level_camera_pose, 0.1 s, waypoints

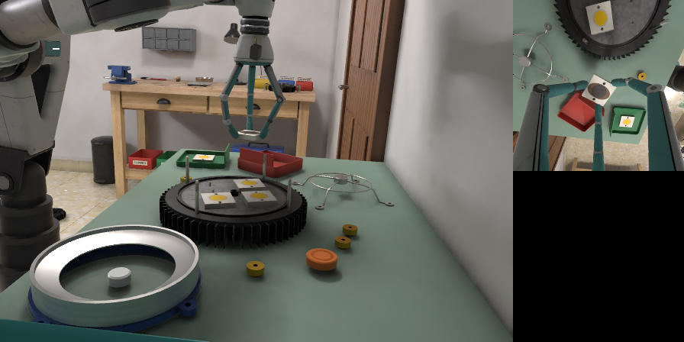R -7 174 892, -1 100 0, -89 -1 45, 53, tips 0 -30 198, 31 18 199, -29 17 199. Base. Camera 294, 1 28 96, 100 -4 0
R498543473499600500411499545053t500500500i500500500m500500500 B500500500

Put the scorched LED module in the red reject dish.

R506548493500600500405500467038t500511498i481491496m519491496 B501500500
